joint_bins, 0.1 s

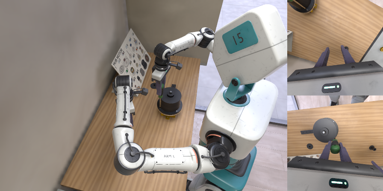R joints 108 16 -85 90 -73 99 -110, 429 -23 238, 0 0 -100, -11 99 0, 33. L joints 115 44 -99 97 109 -96 103, 460 220 226, 0 0 -100, -77 64 0, 50. Torso joints 373. Base. Camera 54 625 1052, 40 -52 -75, -82 -57 -4

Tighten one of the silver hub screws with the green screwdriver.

127 128 127 129 127 127 132 0 128 128 128 128 128 128 128 99 128 128 128 128
